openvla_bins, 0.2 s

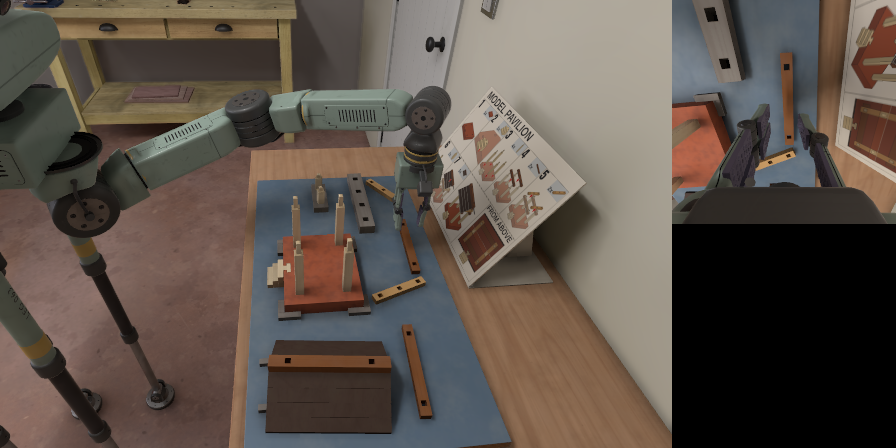R 158 -13 903, -3 76 64, 100 1 3, 36. Base. Camera 670, 3 -76 -65

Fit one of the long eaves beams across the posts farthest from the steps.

132 136 132 128 120 126 77 128 128 128
